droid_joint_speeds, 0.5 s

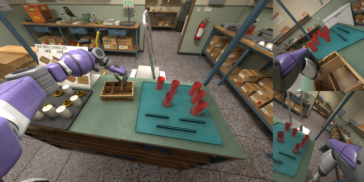R joints 122 91 -78 127 -97 80 -144, 400 -347 307, 0 0 -100, 100 0 0, 96, tips 15 -12 123, 21 106 124, 4 106 125, -13 107 122. L joints 87 51 -70 63 116 -65 -70, 571 277 95, 5 -10 -99, -37 92 -11, 0, tips 15 -40 124, 24 -52 126, 6 -53 125, -10 -42 56. Torso joints 478. Base. Camera 139 26 509, 66 23 -72, 32 -95 0

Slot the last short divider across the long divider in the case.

[0.02, 0.00, 0.02, 0.00, 0.01, 0.02, 0.00, 0.00, 0.000, 0.000, 0.000, 0.000, 0.000, 0.000, 0.000, 0.000, 0.000, 0.000, 0.000, 0.000, -0.05, -0.03, -0.07, -0.07, 0.07, 0.09, -0.12, 1.00, 0.000, 0.000, 0.000, 0.000, 0.000, 0.000, 0.000, 0.000, 0.000, 0.000, 0.000, 0.000, -0.005, 0.000, 0.000, 0.000]
